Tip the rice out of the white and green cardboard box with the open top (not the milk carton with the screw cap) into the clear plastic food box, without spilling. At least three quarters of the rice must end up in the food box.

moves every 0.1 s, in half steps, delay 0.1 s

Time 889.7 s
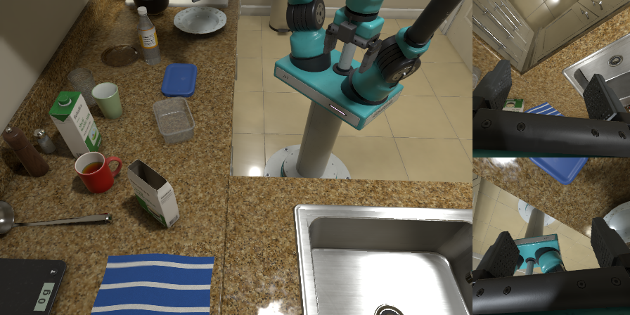C551 R463616505499600500433500575094 L568617422500600499567500426094

hold
E493490
R502500499 L502500499 E475465
E453434
E436412
E434408
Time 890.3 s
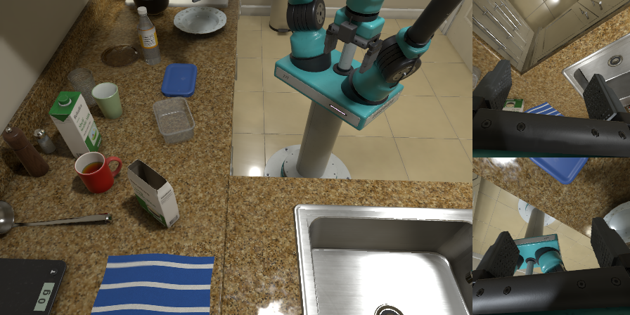C551 R463616505499600500434500575094 L569617421500600499567500426094

E447428
hold
hold
hold
hold
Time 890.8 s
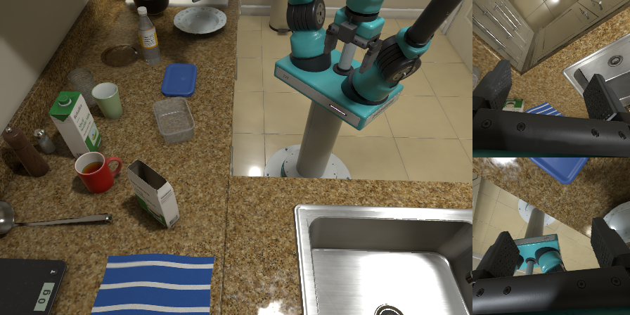C551 R463616505499600500434500575094 L569617421500600499567500426094

hold
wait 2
L475504489507490504500
L449510473515480511500
L431514463519474515500
L430516461519470515500
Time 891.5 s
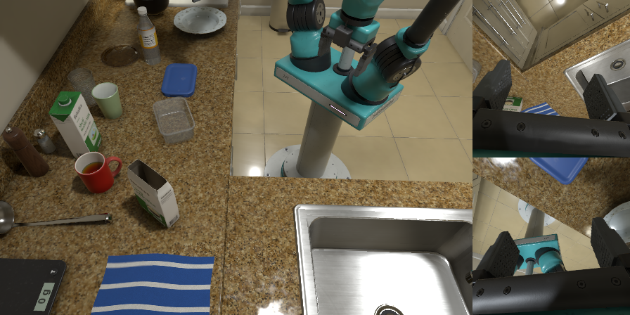C551 R463616505499600500434500575094 L562618418494600506574508433094

L427520459521470513500
L428520457521470513500
L427522456521470513500
L425524454521470513500
L427528453522470514500
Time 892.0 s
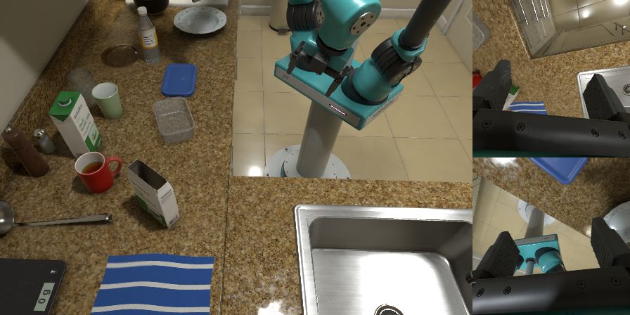C551 R463616505499600500434500575094 L544623407480596520586527457094

L429528453522472514500
L431530451522472512500
L431530451522470512500
L432532450522470512500
L434532451522472512500
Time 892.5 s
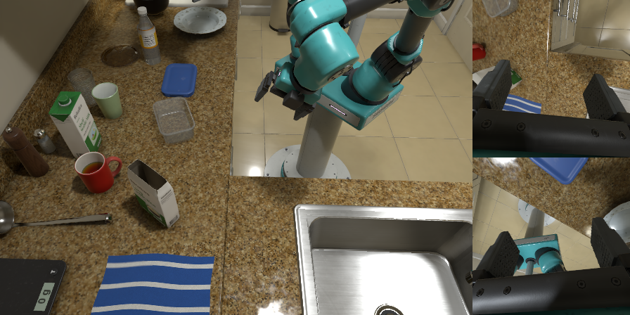C551 R463616505499600500434500575094 L524630394462587532590543489094

L435534450522472512500
L436534451522470512500
L438536450522470512500
L441534452525472511500
L442534451525472511500
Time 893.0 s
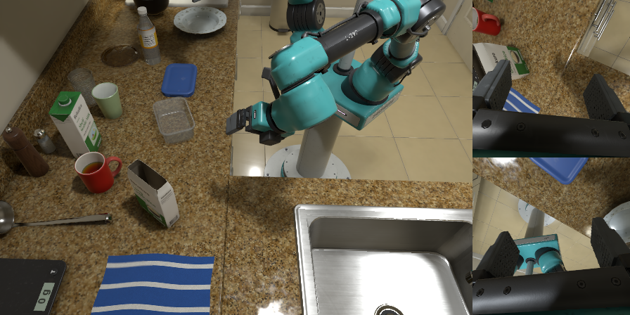C551 R463616505499600500434500575094 L505640379443574536582551526094

L445536451525472511500
L448536450525472511500
L449536452525472511500
L452534454525472511500
L455536454525472511500
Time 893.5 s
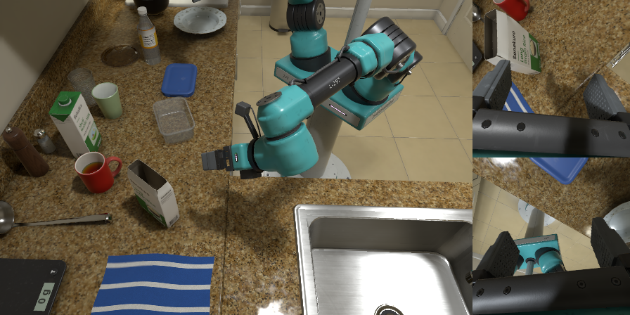C551 R463616505499600500434500575094 L492649368428560535568549554094

L460532458525474511500
L462532458526474513500
L465532461526474513500
L470532462526476513500
L472530462528476511500
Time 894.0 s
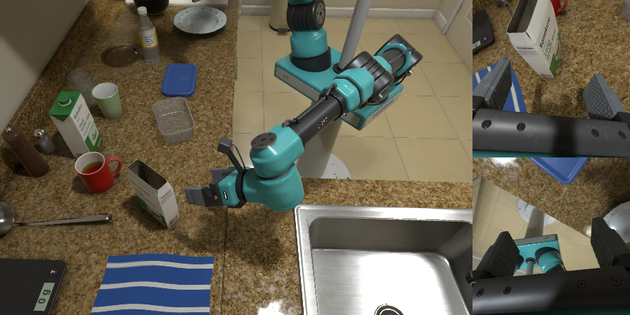C551 R463616505499600500434500575094 L480659355413542527544537582094

L475528464528476511500
L481526467528476514500
L487526470528476514500
L490526472528476514500
L493522475526478513500
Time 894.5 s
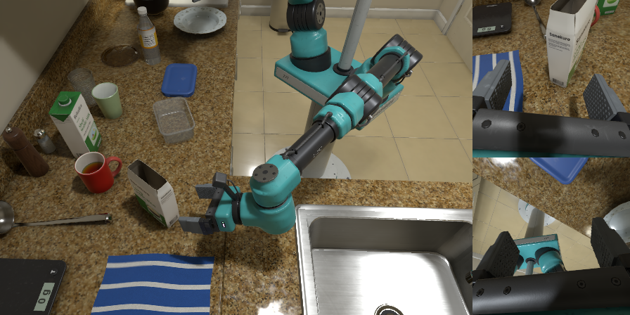C551 R463616505499600500434500575094 L475666347405527517523519595094

L499520477526478513500
L502516483525480511500
L504508490
L501504496503496503500
hold
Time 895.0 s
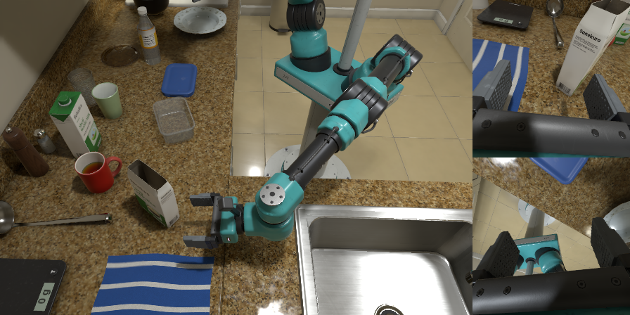C551 R463616505499600500434500575094 L474671342401514505505500600094

hold
hold
hold
L499498501
hold
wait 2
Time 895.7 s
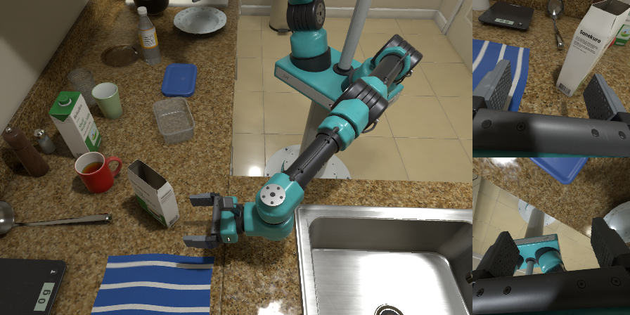C551 R463616505499600500434500575094 L474670342401514504504500600094

L481508521500502500500
L463516542
L449520554
L449516551
L451512542
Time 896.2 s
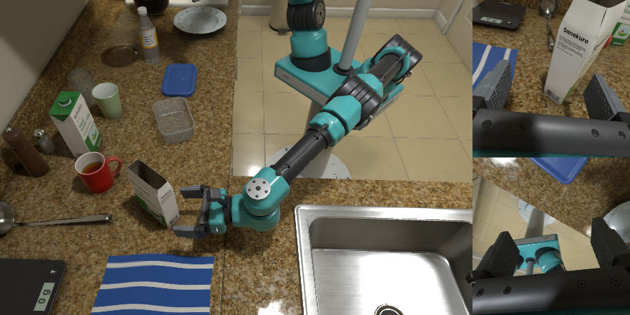C551 R463616505499600500434500575094 L466673350401514505505500600094

L455508535500502500500
L460506526
L466502523
L473502518
L478500518
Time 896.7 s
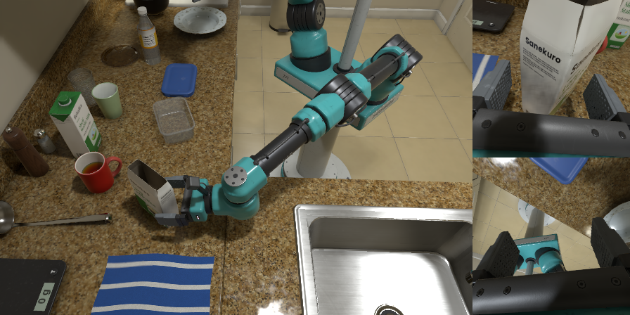C551 R463616505499600500434500575094 L455675358401514506506500600094

L491498519
L507500519
L514500521
L517500520
L518502522
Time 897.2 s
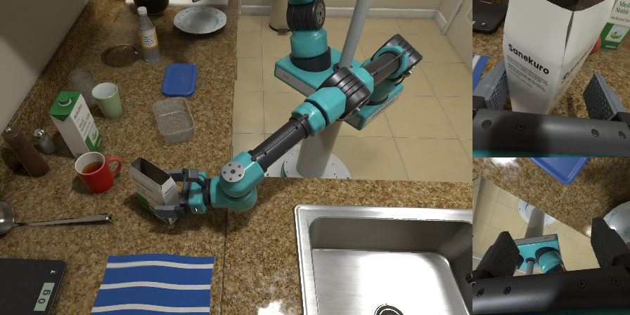C551 R463616505499600500434500575094 L455675364401513506506500600094

L519502520
L518502522501500499500
L515500522
L508502515
hold
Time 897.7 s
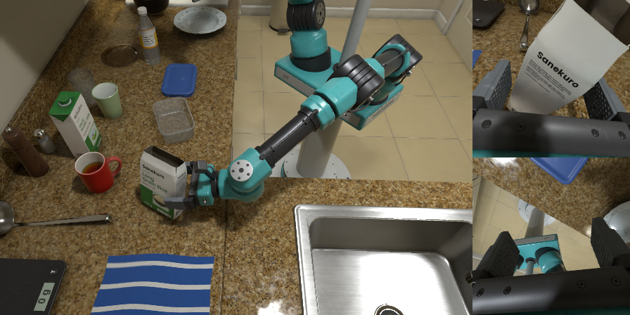C551 R463616505499600500434500575094 L460675369401514506506501600094

L500502500
hold
hold
hold
L497500495
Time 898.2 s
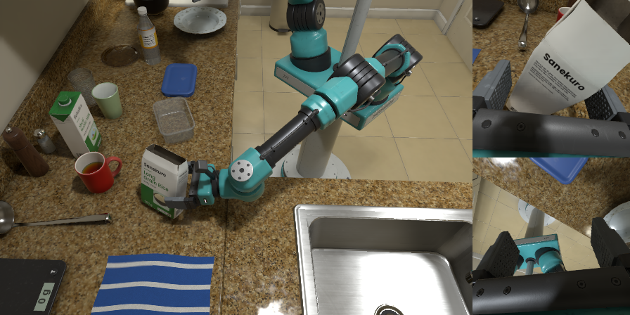C551 R463616505499600500434500575094 L460675369401514506506500600094

L494500492500502500500
L492500488500504500500
L492498488500504500500
L492500488500504500500
L491500489500504500500
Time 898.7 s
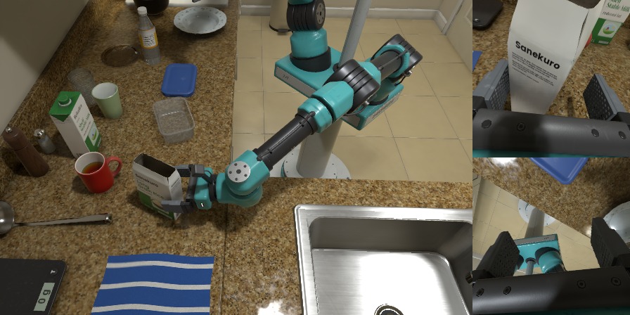C551 R463616505499600500434500575094 L458675366401514509509500600094

L486498485501506501500
L482498481500508503500
L479500484499512501500
L483500492500512500500
L489502498500508500500
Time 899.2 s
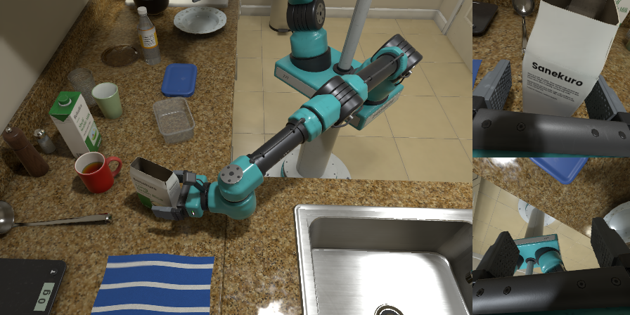C551 R463616505499600500434500575094 L453675363403514518518500598094

hold
L500500500
hold
hold
hold
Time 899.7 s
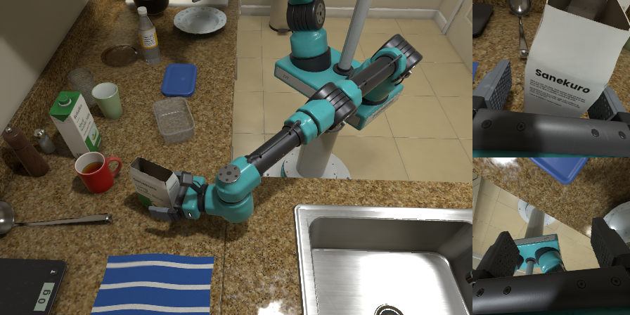C551 R463616505499600500434500575094 L453675363403514519519500598094

L500500503500500500497
L502500507
L502500507
L503500505500500500497
hold
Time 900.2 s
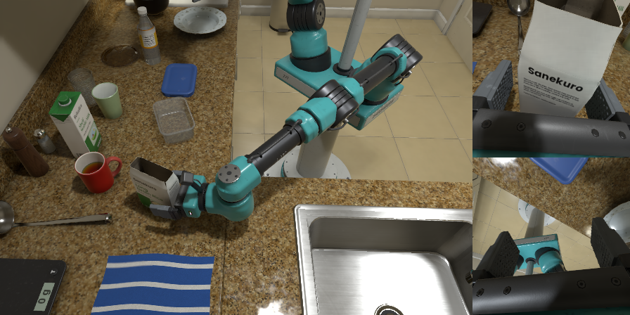C551 R463616505499600500434500575094 L453675364403514519519500598088

L501498501500500500497
hold
L500500500500500500497
hold
L500500500500500500497
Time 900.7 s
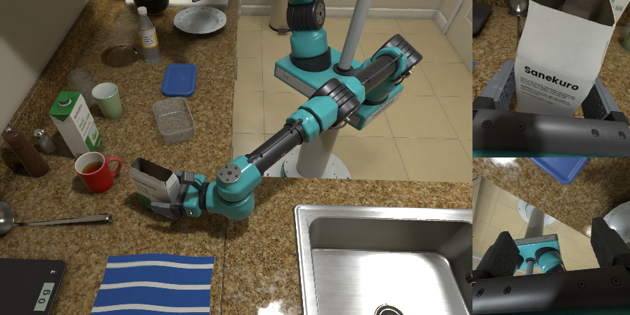C551 R463616505499600500434500575094 L454675364403513519519500598082

hold
L500500500500500500497
hold
L500500500500500500497
hold
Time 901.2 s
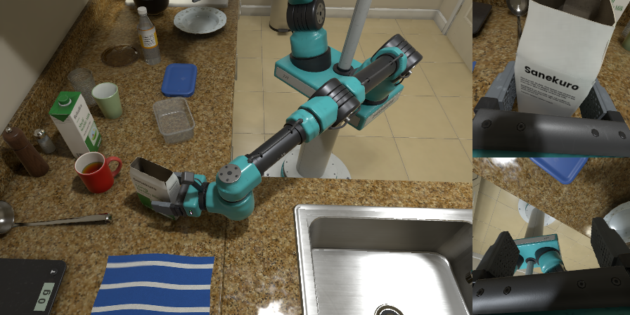C551 R463616505499600500434500575094 L454675364403513519519500598073

L500500500500500500497
hold
L500500500500500500497
hold
L500500500500500500497
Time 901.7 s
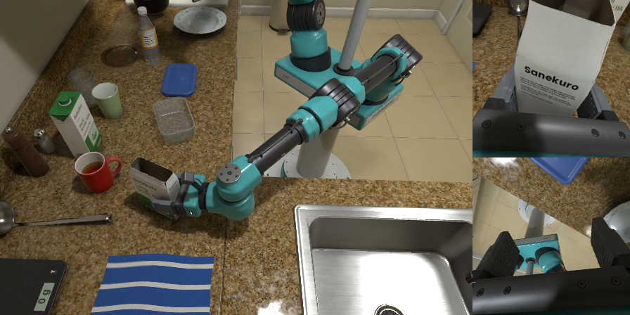C551 R463616505499600500434500575094 L454675364403513519519500598067

hold
L500500500500500500497
hold
L500500500500500500497
hold
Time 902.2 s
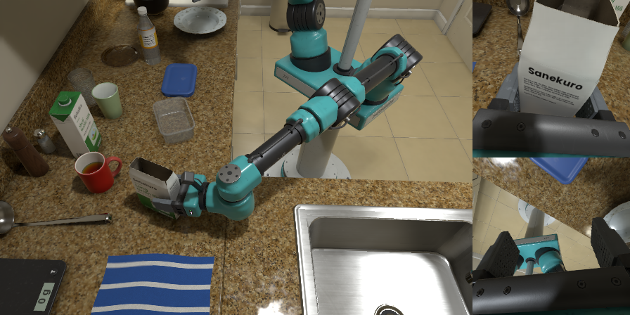C551 R463616505499600500434500575094 L454675364403513519519500598058

L499500499500500500497
hold
L500502500500498500497
hold
L500500500500500500497
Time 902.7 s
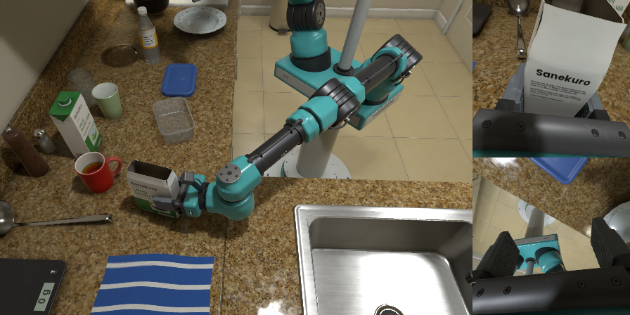C551 R463616505499600500434500575094 L454675364403513518518500598053

hold
L500500500501500499497
hold
L500500500500500500497
hold
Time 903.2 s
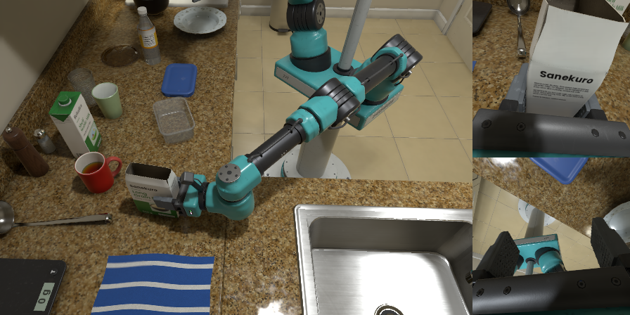C551 R463616505499600500434500575094 L454675364403514518518500598048

hold
hold
hold
L500484500
L499464501
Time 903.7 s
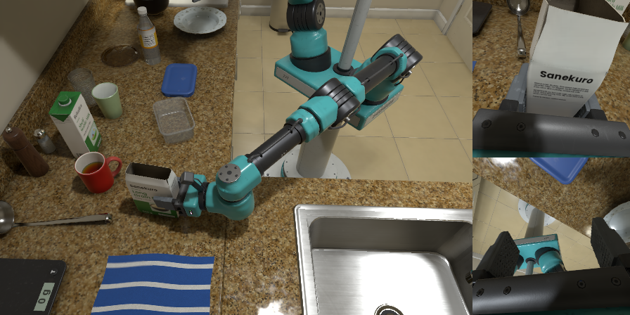C551 R463616505499600500434500575094 L454675364403514518519500598048

L500438506500502500500
L503420511499506499500
L507410525490512493500
L508416539482516487500
L511434548478518483500
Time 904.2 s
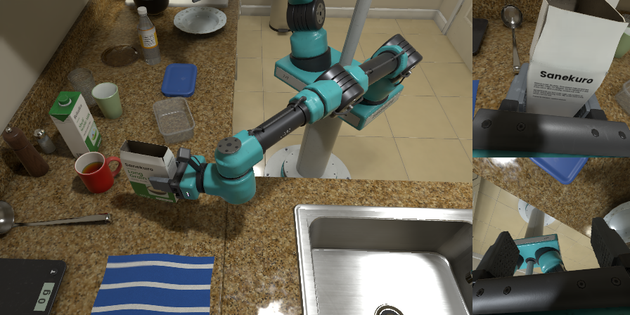C551 R463616505499600500434500575094 L455657368405519524525504597048

L513454552476518481500
L514470556474518482500
L515478564472518483500
L516486566472516483500
L516492566471516485500
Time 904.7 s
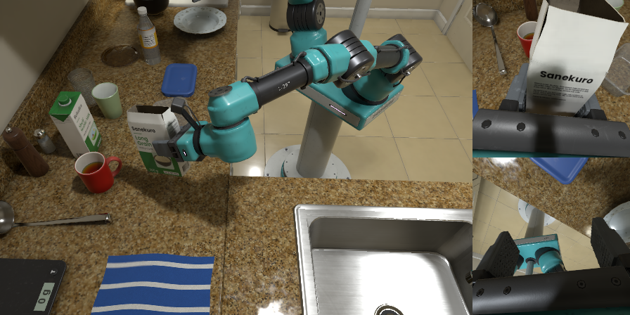C551 R463616505499600500434500575094 L458647383414541531542520588048

L518494570471518485500
L519500568471518485500
L521502567470516486500
L518502567468516488500
L516502563470516489500
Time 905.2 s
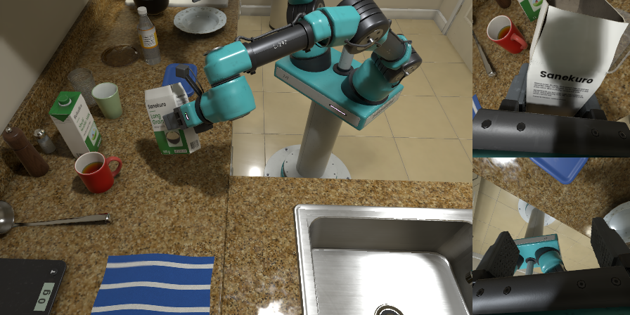C551 R463616505499600500434500575094 L463647402427562529559536572048

L514504556470516489500
L514502545471516490500
L510502536475514491500
L507500519486508495500
hold
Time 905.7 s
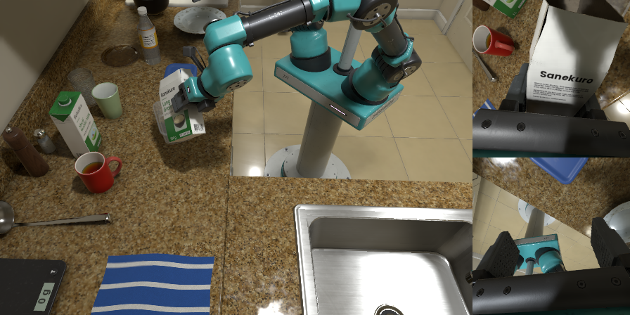C551 R463616505499600500434500575094 L467647414436574520571547553048

L500498500
hold
hold
hold
hold
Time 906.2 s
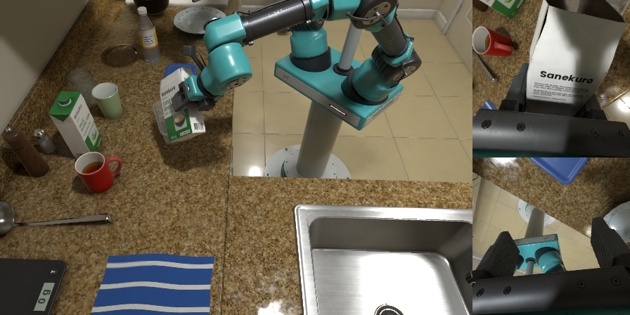C551 R463616505499600500434500575094 L467647414436574520571547552048

hold
hold
hold
hold
hold
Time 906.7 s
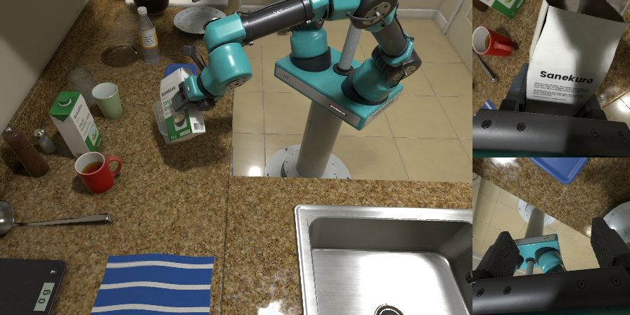C551 R463616505499600500434500575094 L467647414436574520571547552048

L500504500487500496500
L500508500476500494500
L499508504468500493500
L500512506464500492500
L499514510463500491500
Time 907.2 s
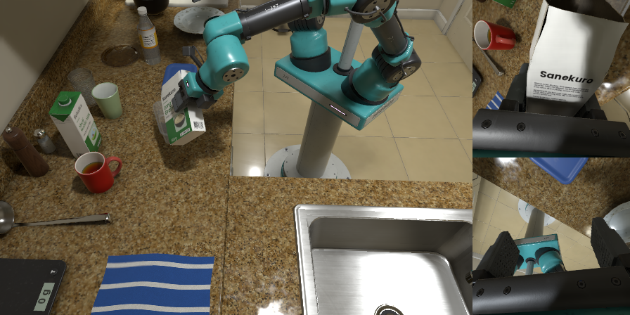C551 R463616505499600500434500575094 L467649415440580506574552543048

L498516509464500492500
L496514510468500493500
L498514511471500493500
L498512511474500493500
L498508511476500494500
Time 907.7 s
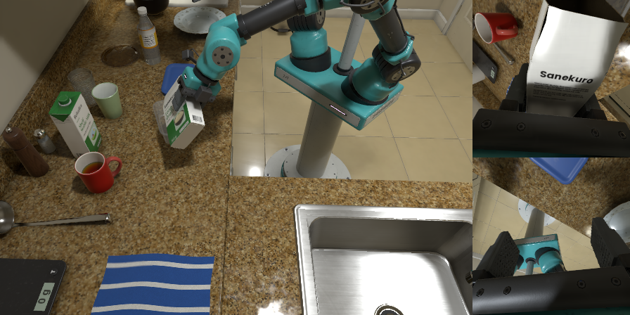C551 R463616505499600500434500575094 L466654418447582479578557525048

L499504510478500494500
L498502511480502495500
L498500511481502497500
L498496511481500497500
L499494510483500495500
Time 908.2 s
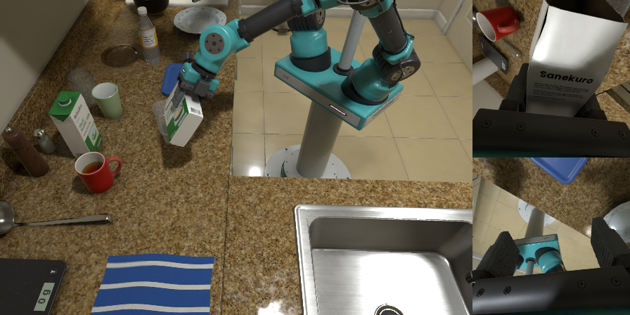C551 R463616505499600500434500575094 L465654420450580466581557515048

L498494509483500495500
L496494510483500495500
L498494511481500497500
L496494513481500497500
L496494513483500495500
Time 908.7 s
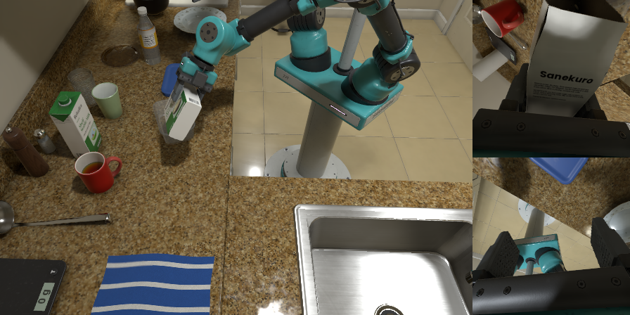C551 R463616505499600500434500575094 L464653424454574452583555505048

L496494513483500495500
L498492511483500495500
L496494513483500495500
L496492513481500497500
L496492513481502497500
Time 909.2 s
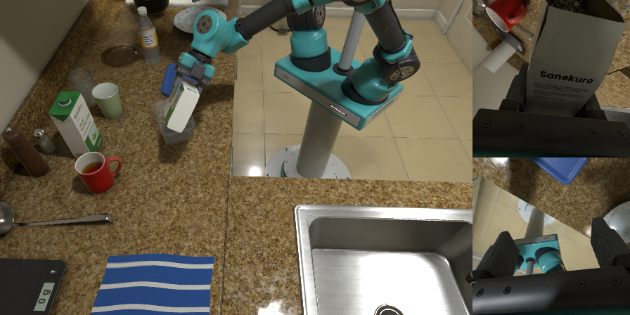C551 R463616505499600500434500575094 L464651427457568441585552498048

L496492513484500497500
L496494513484500497500
L496494513484500497500
L498494511486500495500
L498496511486500495500
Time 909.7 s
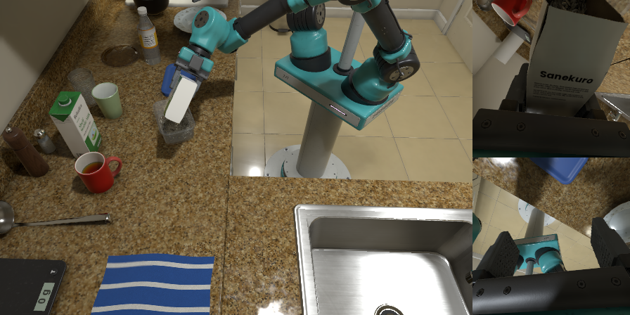C551 R463616505499600500434500575094 L463649431459559431587547489048

L498498511486500498500
L496498513486500498500
L496498510487500496500
L498498509490500496500
L497498506493500499500
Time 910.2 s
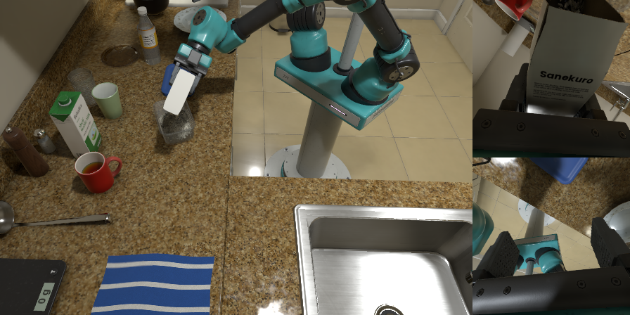C551 R463616505499600500434500575094 L462649433461552424589544484048

hold
hold
hold
hold
hold
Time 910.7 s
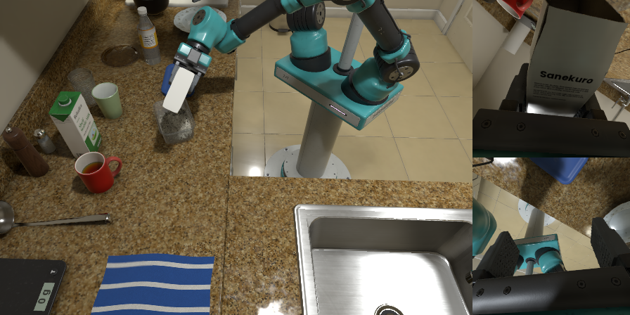C551 R463616505499600500434500575094 L462648434461551423589543483048

hold
hold
hold
hold
hold
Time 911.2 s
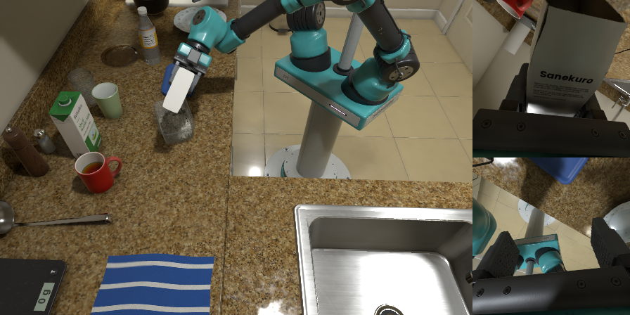C551 R463616505499600500434500575094 L462648434461551423589543483048

L501500499503500500500
L504502490511500502500
L506506478523500504500
L507508471532500507500
L508510470536500511500
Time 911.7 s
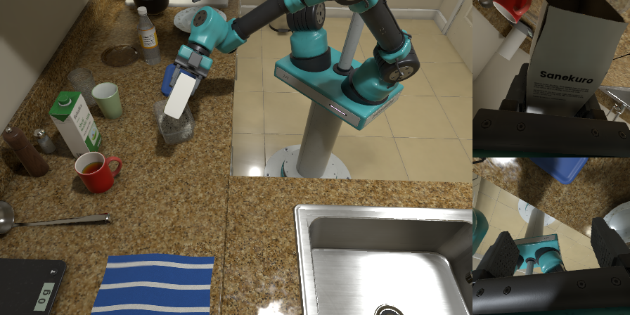C551 R463616505499600500434500575094 L462649431459559430588547488048

L507512471536500511500
L507514471537500509500
L507512474537500509500
L507510477537500509500
L506508476537500509500
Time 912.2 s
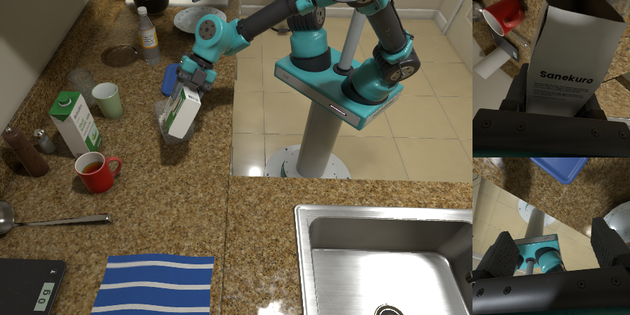C551 R463616505499600500434500575094 L464653423453575453583556506048

L506504478537500509500
L506498481537500509500
L505492483537498509500
L503488484537498509500
L504488487537500509500
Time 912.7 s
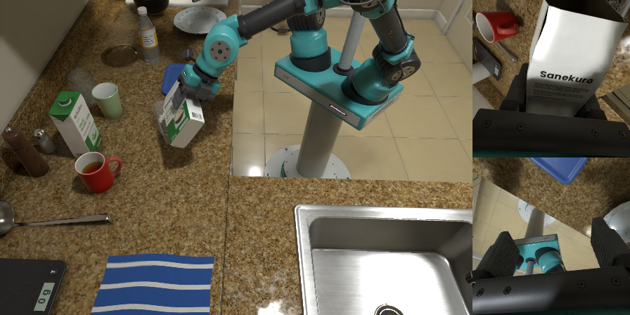C551 R463616505499600500434500575094 L466653418446582481578557527048

L501486487537500509500
L499484486537500509500
L499484480539500508500
L496486478537500509500
L494488473537498509500
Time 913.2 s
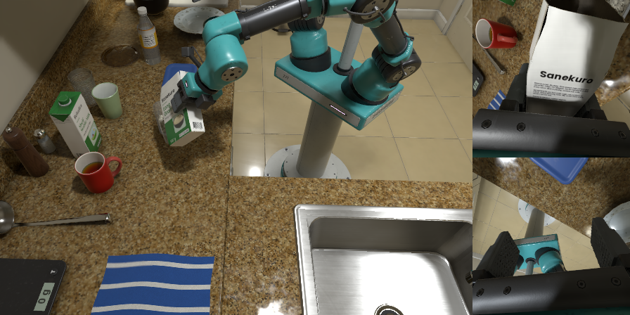C551 R463616505499600500434500575094 L466648412438578512572550548048

L496490469536494511500
L494494465536490511500
L494494459536488511500
L492496458533486511500
L490494451532486512500
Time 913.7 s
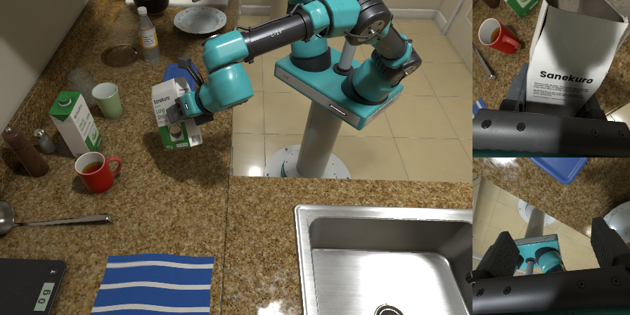C551 R463616505499600500434500575094 L464647404430565529564539567048

L488498444533486514500
L488500438533484514500
L488502435532484515500
L487504434531486517500
L487512434531486517500
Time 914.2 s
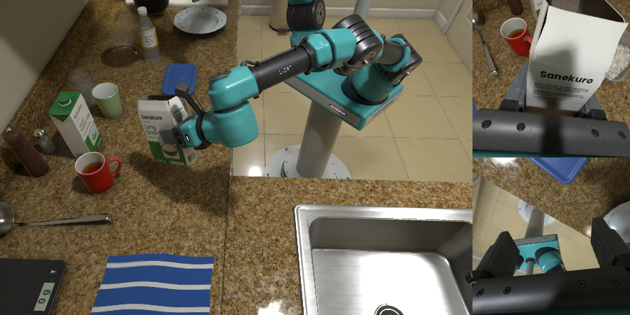C551 R463616505499600500434500575094 L461646388418545535549523584048

L487518437532484518500
L488530441531484520500
L490540445528484520500
L490564451525484517500
L494580459519486515500
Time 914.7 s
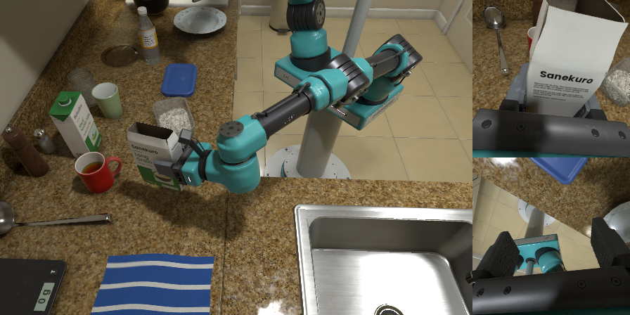C551 R463616505499600500434500575094 L458654372408521532534505594048

L496580475510490509500
L498570487
L498550496
L500534497500498500500
L500524500
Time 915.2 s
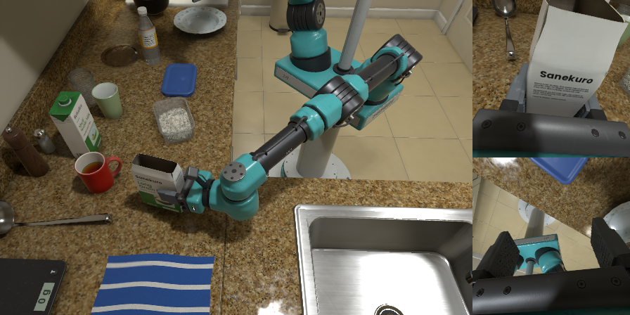C551 R463616505499600500434500575094 L457672367405514528528500596048

L499516501
L500506500
L500502500
hold
hold
L500500500500500500519
